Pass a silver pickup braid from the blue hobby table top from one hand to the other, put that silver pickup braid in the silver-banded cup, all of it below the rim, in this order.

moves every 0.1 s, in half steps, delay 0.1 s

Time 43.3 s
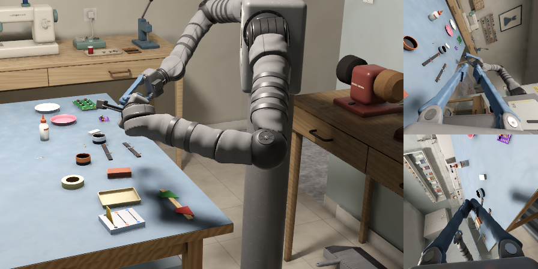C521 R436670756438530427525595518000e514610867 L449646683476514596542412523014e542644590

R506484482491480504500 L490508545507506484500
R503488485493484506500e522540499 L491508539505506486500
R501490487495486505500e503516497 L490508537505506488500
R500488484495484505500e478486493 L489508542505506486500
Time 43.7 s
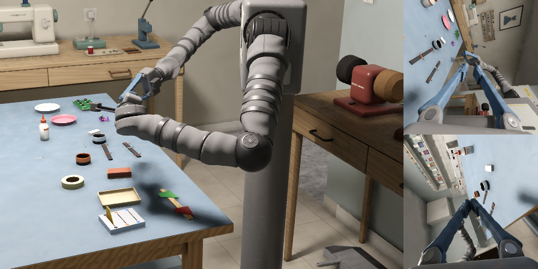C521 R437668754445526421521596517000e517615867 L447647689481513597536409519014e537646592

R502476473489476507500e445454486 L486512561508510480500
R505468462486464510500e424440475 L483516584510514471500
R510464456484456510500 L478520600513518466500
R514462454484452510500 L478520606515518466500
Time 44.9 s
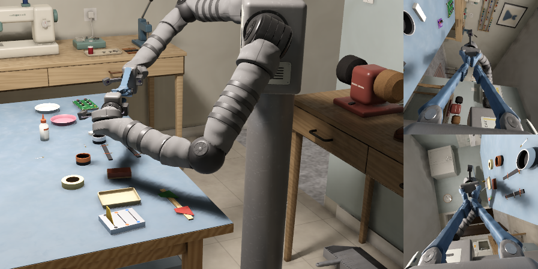C521 R440654738496500400500600500000e490604851 L440654728503500600500400500014e509660619

L500500527
L500500518
hold
hold
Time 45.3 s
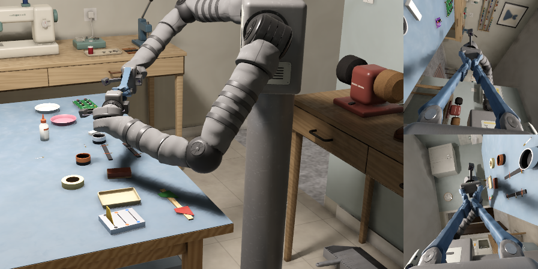C521 R440654738497499400500600499000e490605851 L440654733503500600500400500014e508661622

hold
L500500502
L502500508
L502498516501500498500e499508515
L501498520e498510517
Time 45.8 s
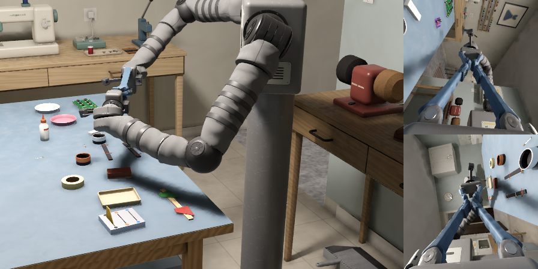C521 R440654738497499400500600499000e490605851 L440654733503500600500400500014e508661622

L501498522
L500500518500500500500
L501500514
hold
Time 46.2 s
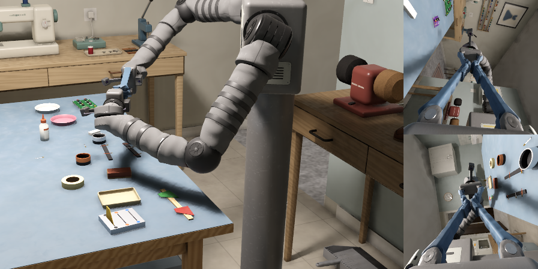C521 R440654738497499400500600499000e490605851 L440654737503500600499400500014e507662625

hold
hold
L500500500500500500486
hold
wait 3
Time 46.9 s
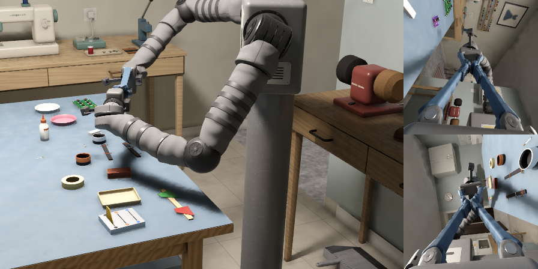C521 R440654738497499400500600499000e490605851 L440654738503500600500400500014e507663626

hold
hold
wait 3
R500500500500500500524
hold
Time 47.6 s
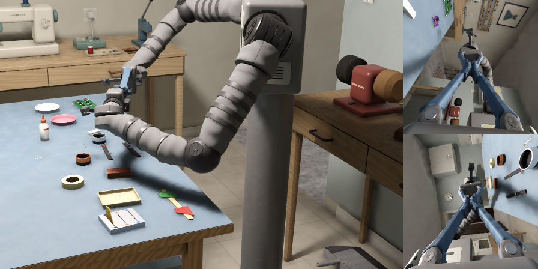C521 R440654738497499400500600499000e490605851 L440654737503500600500400500000e507663626

hold
hold
hold
hold
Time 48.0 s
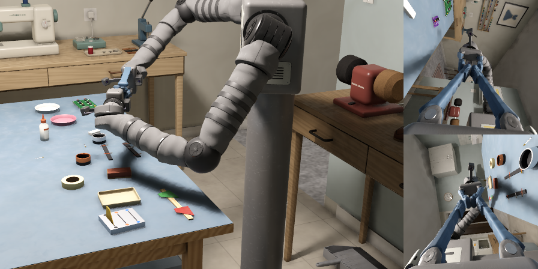C521 R440654738497499400500600499030e490605851 L440654737503500600500400500000e507663626

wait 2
R499500506 L496502499493496497500
R502500516 L489506498485492495500
R506496535 L481512496469486491500
R513490555 L474520494456480486500
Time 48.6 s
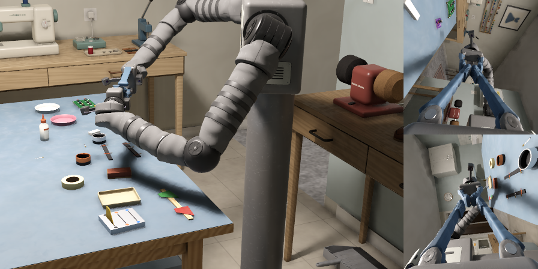C521 R440654739497499400500600499030e490604851 L439654737500505600498400505000e507662624

R526478574 L467524491444474482500
R535466588 L465526490438472480500e437416459
R545460594 L462526488433470479500e425412479
R546458590 L460526487433468477500
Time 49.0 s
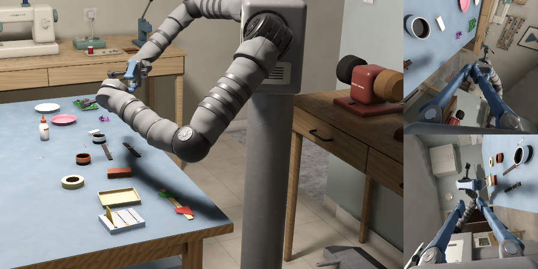C521 R444650751496500400500600500030e497601858 L434658736489535593485407534000e500651617

R540466573 L459526483431466477500
R528474551 L459526481431466477500
R515486529 L459526481429466478500
L459526481429466478500
